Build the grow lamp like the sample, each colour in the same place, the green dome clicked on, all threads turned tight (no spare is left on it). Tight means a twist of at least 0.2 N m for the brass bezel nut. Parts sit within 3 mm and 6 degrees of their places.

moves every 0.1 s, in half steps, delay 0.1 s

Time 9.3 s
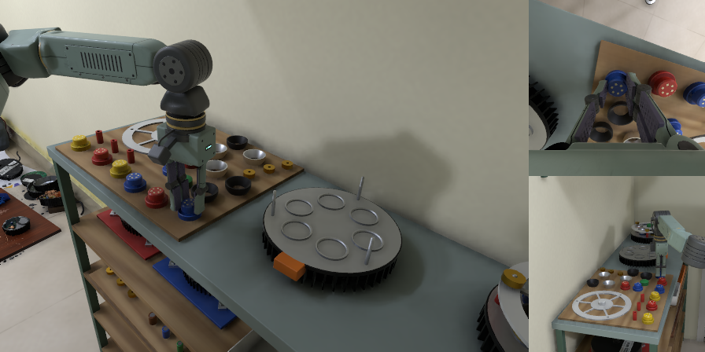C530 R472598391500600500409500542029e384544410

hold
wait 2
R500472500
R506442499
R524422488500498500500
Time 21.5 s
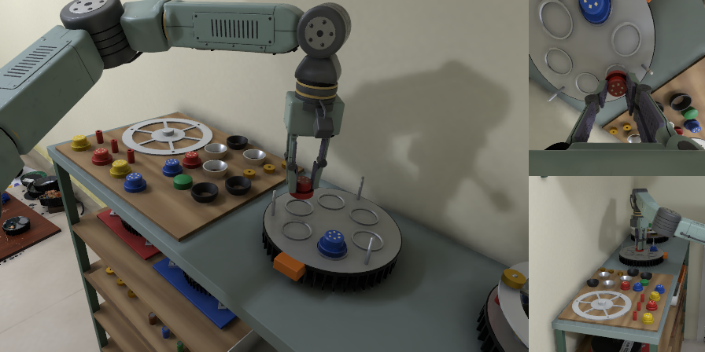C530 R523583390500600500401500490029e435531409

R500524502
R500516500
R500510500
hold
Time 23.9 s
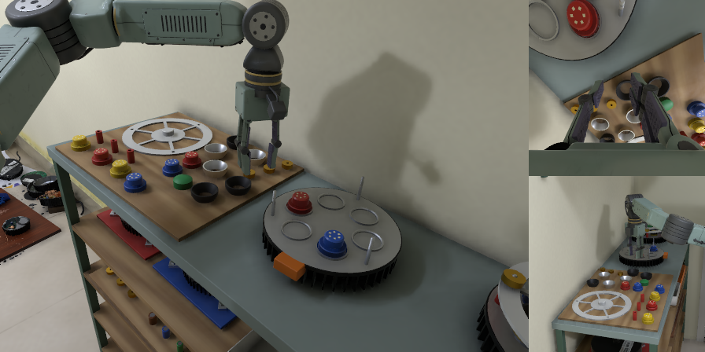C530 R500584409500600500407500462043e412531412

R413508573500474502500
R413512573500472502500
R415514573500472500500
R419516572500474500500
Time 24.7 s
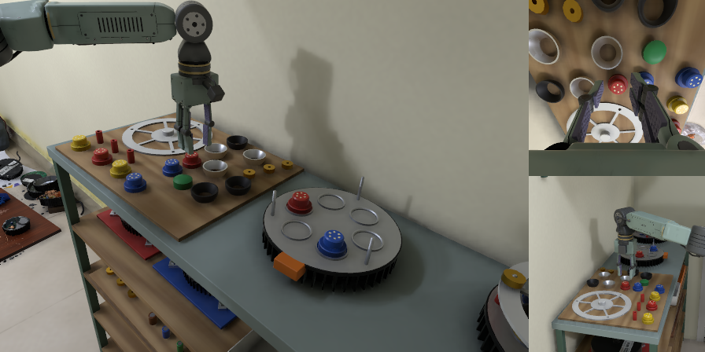C530 R466590437500600499429500429043e383534407

R492506508502494500500
hold
hold
R500516500
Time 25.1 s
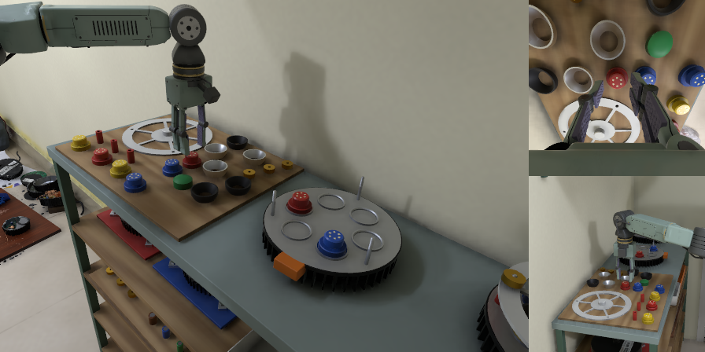C530 R464591439500600500433500426043e380535406

R500534500
R500538500
R500528500
R500514498
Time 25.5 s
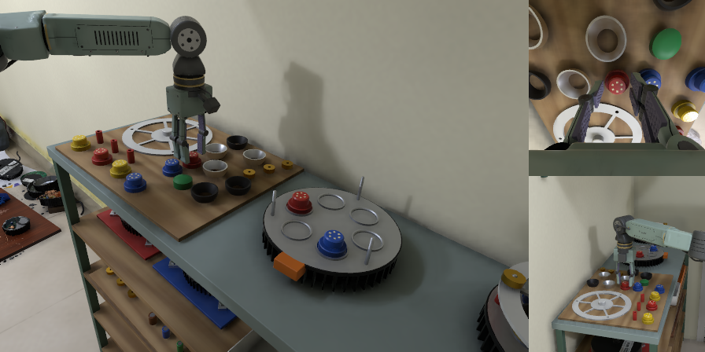C530 R464597439500600500433500426043e380538407

R500504498
hold
R500500502500500500483
hold
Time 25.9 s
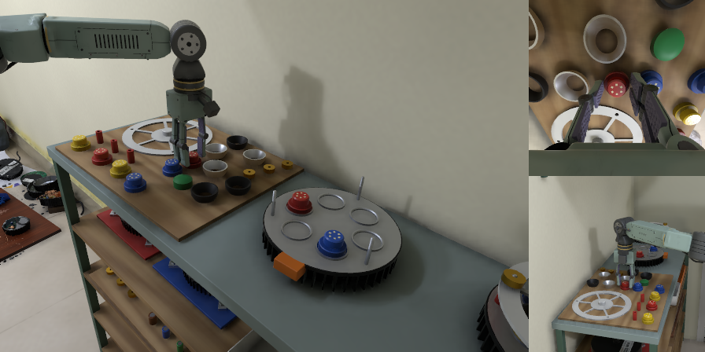C530 R464598439500600500433500426043e380538407

R500500500
hold
hold
hold
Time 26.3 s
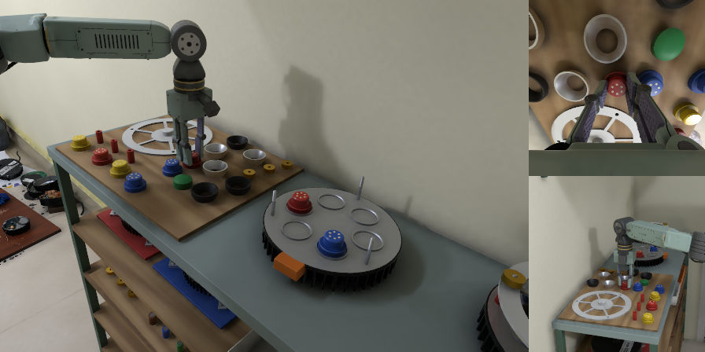C530 R464598439500600500433500426029e380538407

R500500500500500500495
hold
hold
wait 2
R500472500
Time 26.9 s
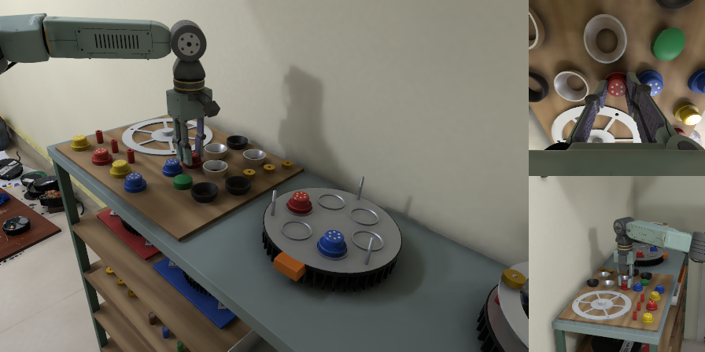C530 R464598439500600500433500426029e380538407

R503446497
R513428484
R527430467500498500500
R545440448
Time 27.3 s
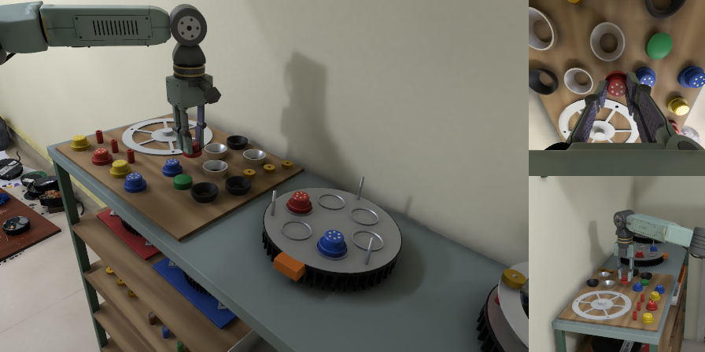C530 R465589438500600500433500426029e381534406

R557452432
R562466427
R567472421498498500500e552488512
R565480422e556506519
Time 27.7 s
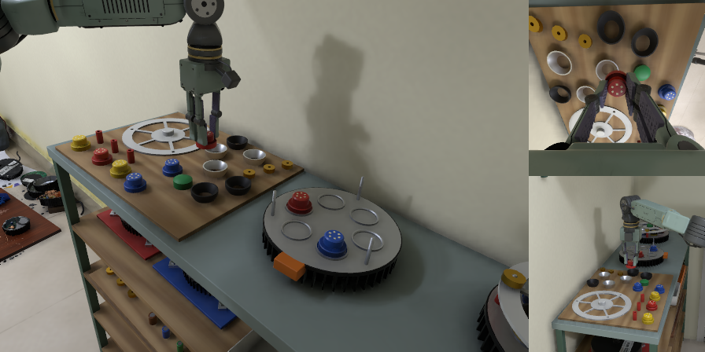C530 R476578425500600501433501426029e388527406

R565482422e559500514
R567484421
R566486419500498500500
R568490419e575506510
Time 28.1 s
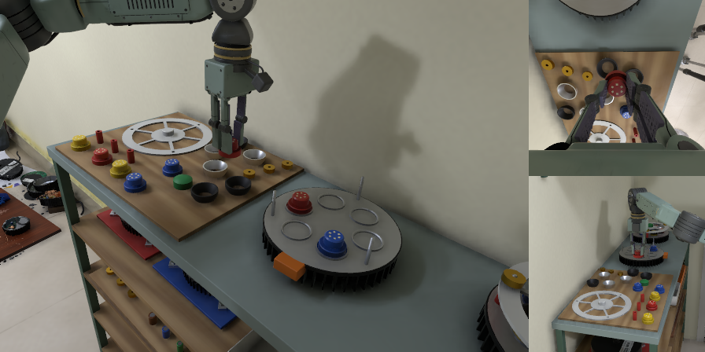C530 R490574408499600500434500425029e401526409

R566494419500498498500e581516511
R567496421e579502501
R567496421
R566500419500498500500
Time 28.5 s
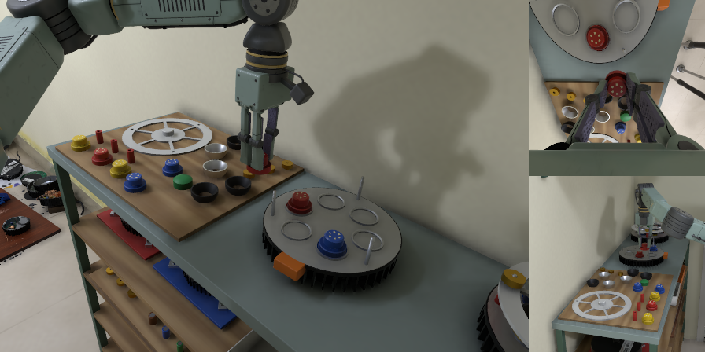C530 R505573391500600500435500424029e418526410

R566504424e587516493
R554510437e575528496
R538514455
R519510477500498498500
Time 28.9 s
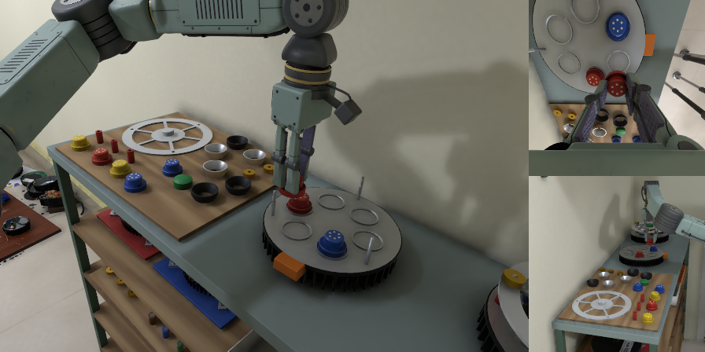C530 R518573376499600500436500423029e435527408

hold
R500500500
hold
R500502500
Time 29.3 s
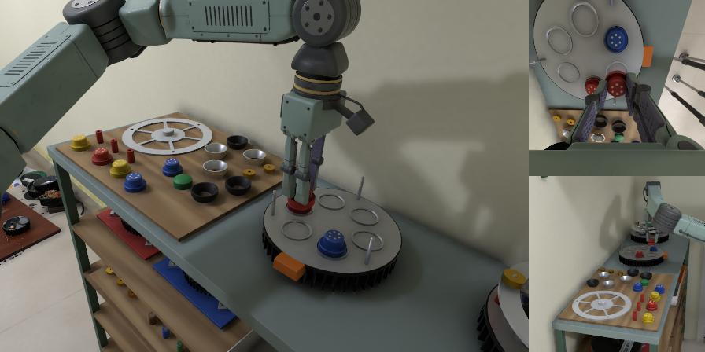C530 R520575373500600500437500423029e438527407

R500518500
R499538502
R499552502
R498554500
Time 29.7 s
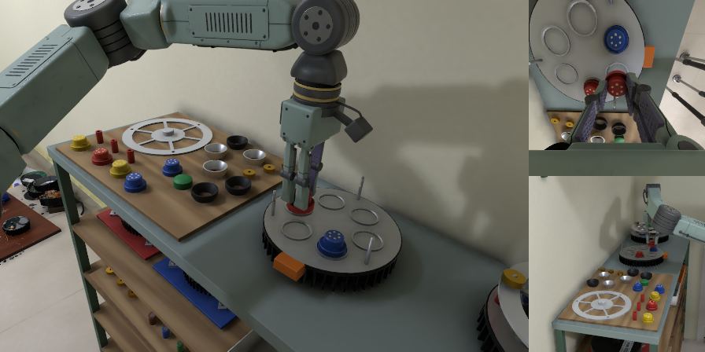C530 R520579373500600500436500423029e438529408

R500546500
R500534500
R500520500
R500512500
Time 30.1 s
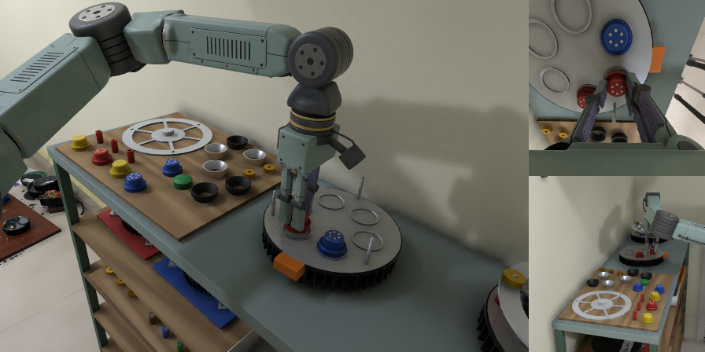C530 R520588373500600500437500423029e438533409

R500506500
hold
hold
R500500500500500500511
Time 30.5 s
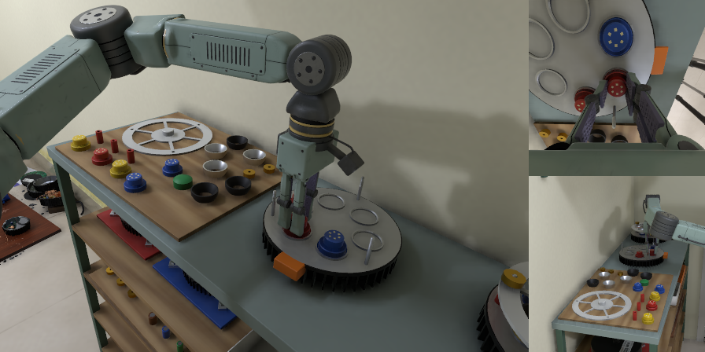C530 R520590373500600500437500423029e438534410

hold
hold
hold
hold
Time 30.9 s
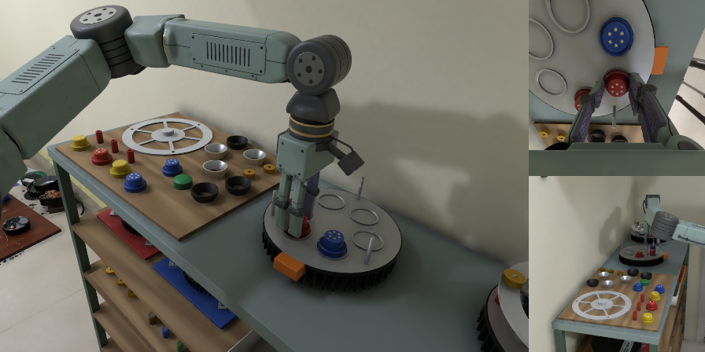C530 R520590373500600500437500423040e438534410

hold
R498470500500500500503
R491440506
R471428526
R448434546
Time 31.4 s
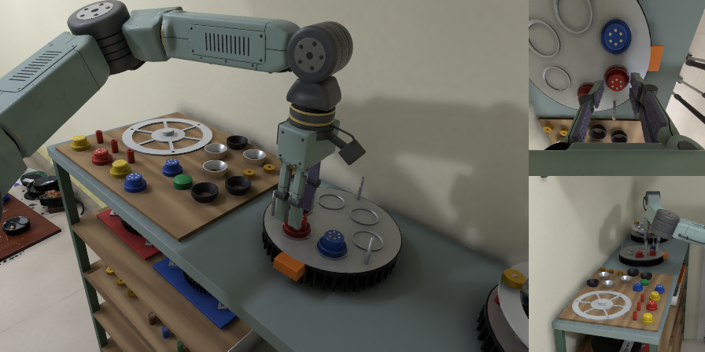C530 R520584373500600500436500423043e437531409

R427456564
R417478572
R416496575
R416506575
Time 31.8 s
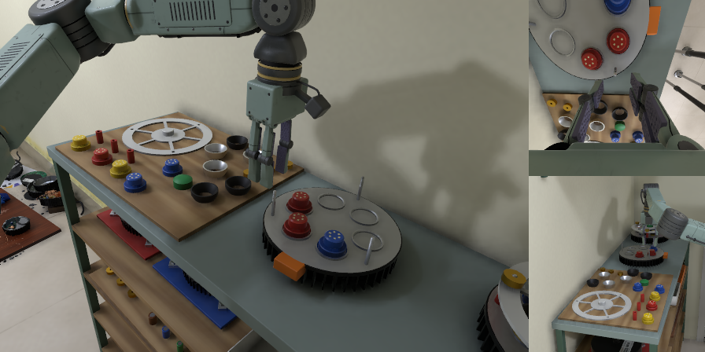C530 R503574388501600500436501423043e415530412

R415514573
R415518573
R417522572
R417526572e414514484
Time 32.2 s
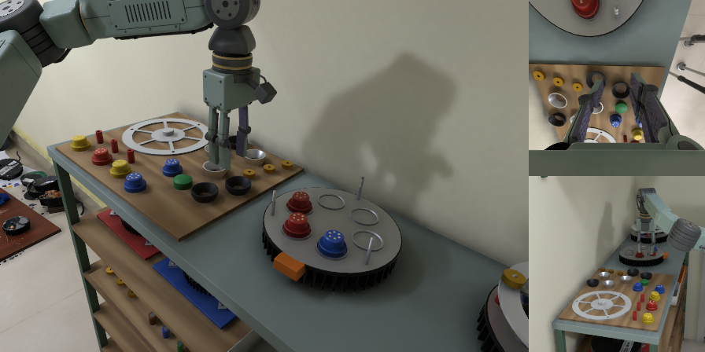C530 R485577403501600500436500423043e395536411

R416530575e413500474
R418530570e421506474
R419536572e429526479
R422538569
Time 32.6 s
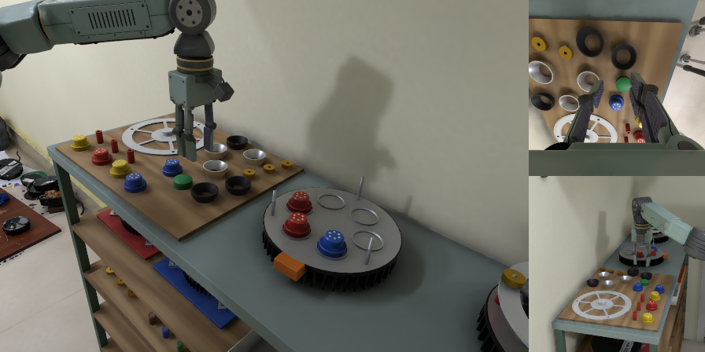C530 R470582416500600500437500423043e381537407

R437540555
R454534538
R476520520
hold
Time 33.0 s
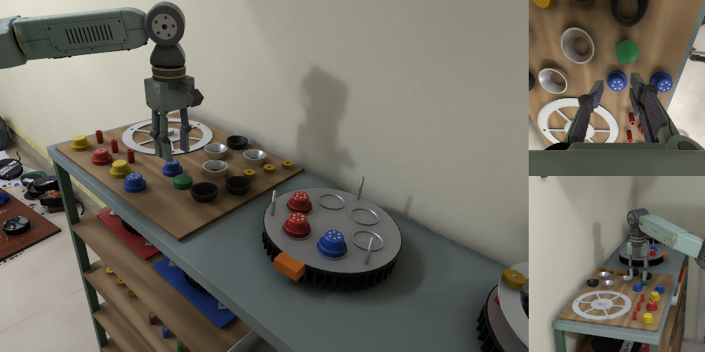C530 R456590428500600500436500423043e370544404

R500500502
R500500500
R500504500
R500518500
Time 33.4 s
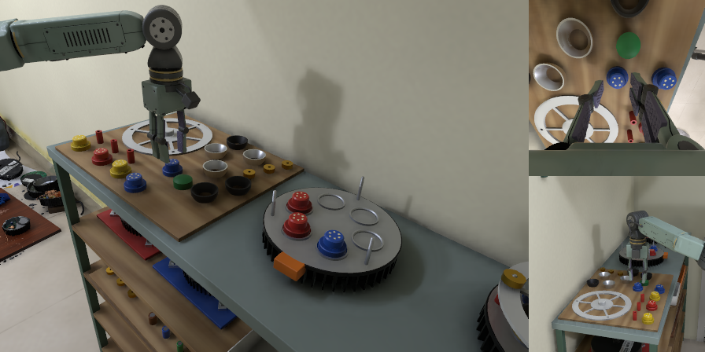C530 R455591429500600500436500423043e370544404

R500534500
R500536500
R500528500
R500514500
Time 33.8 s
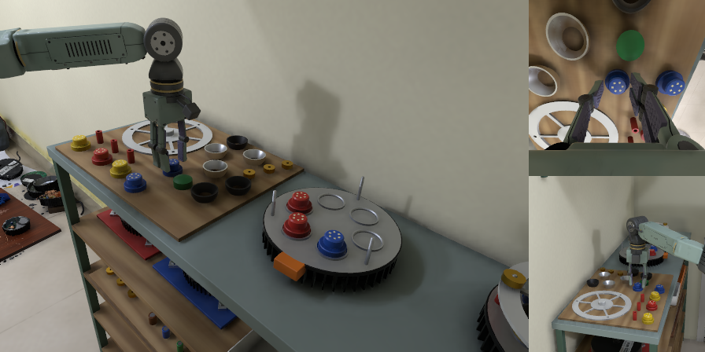C530 R455597429500600500437500423043e369547404

hold
hold
R500500500500500500483
hold
hold
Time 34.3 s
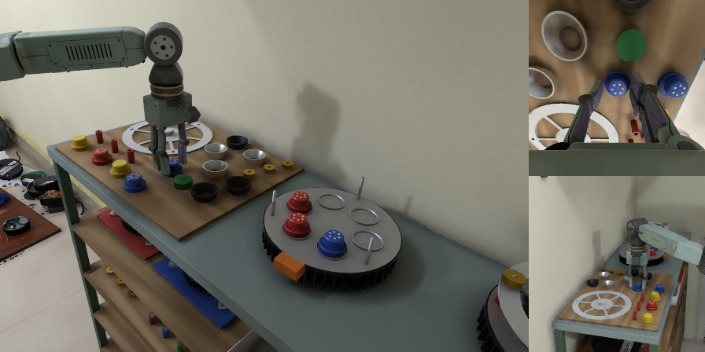C530 R455598429500600500437500423042e369548404

hold
hold
hold
hold
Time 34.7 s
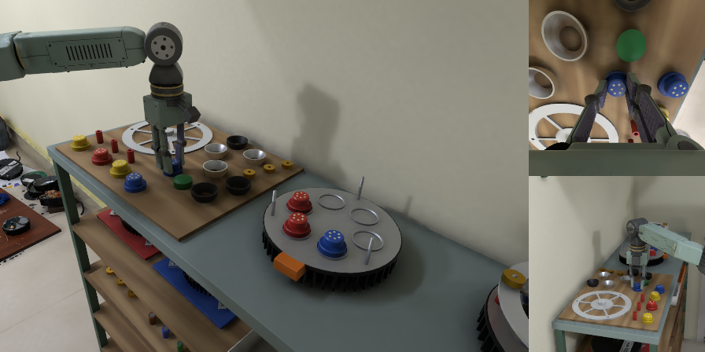C530 R455598429500600500437500423029e369548404

R500500500500500500495
hold
hold
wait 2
R502472500
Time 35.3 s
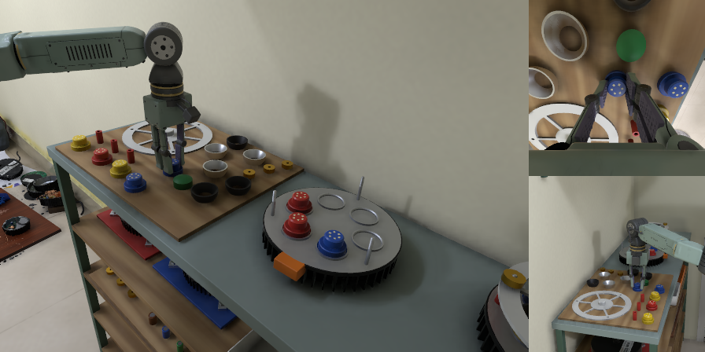C530 R455598429500600500437500423029e369548404

R507446496500498500500
R529432484500494500500
R555434474500490500500
R578444466500488500500
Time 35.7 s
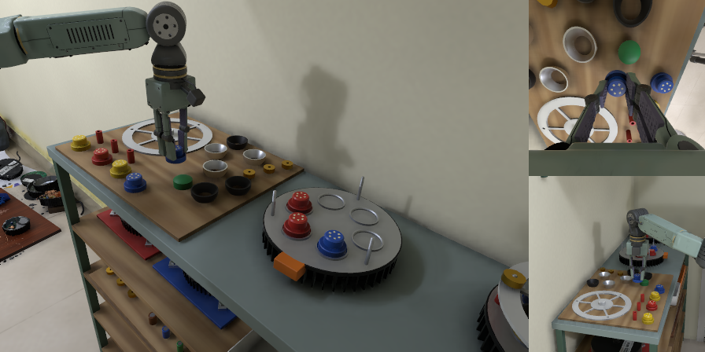C530 R459587427500600500439500421029e372543404

R589458461500488500500
R595468458500488500500
R596474455500488500500
R596478455500488500500
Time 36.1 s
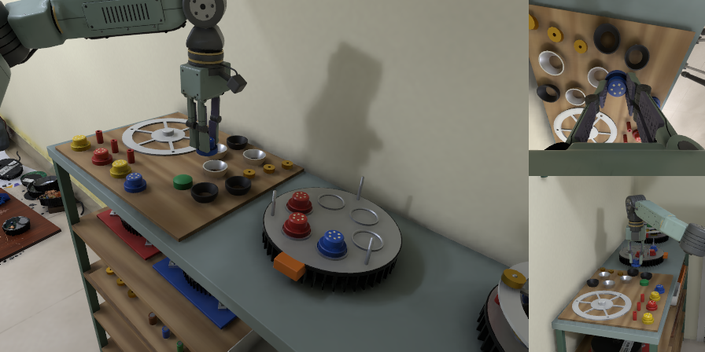C530 R478579419499600500446500416029e388535409

R598482455500488498500
R600484454500488498500
R598488457500488498500
R598488457500488498500
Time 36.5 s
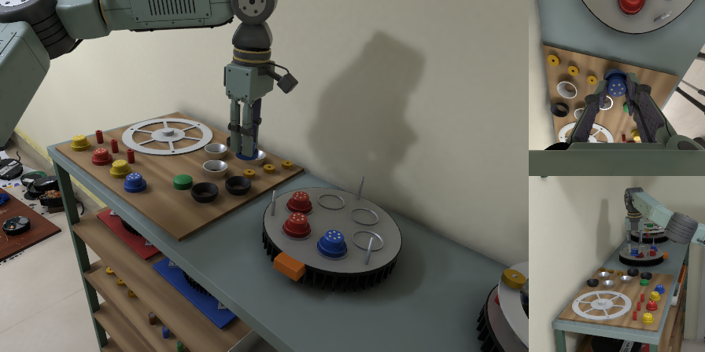C530 R499575409499600500454499411029e408529411

R598490455502488500500
R600492454502488500500
R598496457501488498500
R597496457500488498500
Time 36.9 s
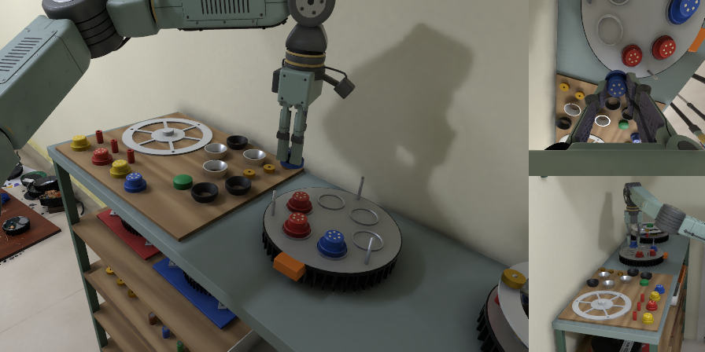C530 R520573400499600500462500407029e429526409

R600498454500488498500
R598502455501488498500
R595506458501488498500
R578510466500490498500
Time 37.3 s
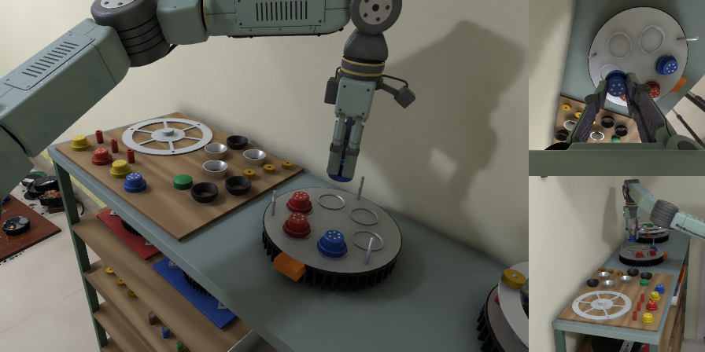C530 R541573390499600500471500404029e450526402

R558514475500490500500
R530510488
hold
hold
